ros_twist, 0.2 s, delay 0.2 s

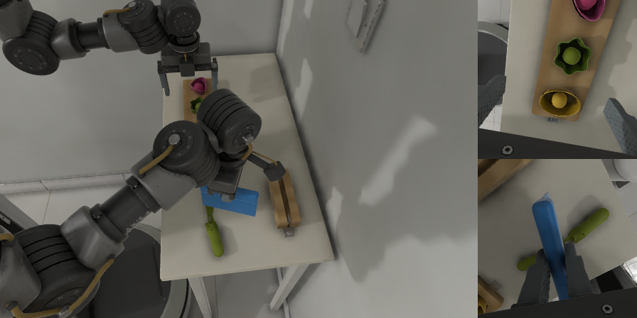R 428 -109 133, 0 0 -100, -53 -85 1, 17. L 426 212 122, 0 0 -100, 98 -20 0, 110. Base. Camera 336 -405 691, 20 54 -82, 95 -32 2

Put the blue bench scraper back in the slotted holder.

right_twist: {linear: {x: 0.077, y: -0.001, z: 0.001}, angular: {x: 0.04, y: 0.03, z: -0.68}}
right_gripper: {position: 0.000}
left_twist: {linear: {x: 0.000, y: 0.000, z: 0.000}, angular: {x: 0.00, y: 0.00, z: 0.00}}
left_gripper: {position: 0.110}
cmd_vel: {linear: {x: 0.000, y: 0.000}, angular: {z: 0.00}}
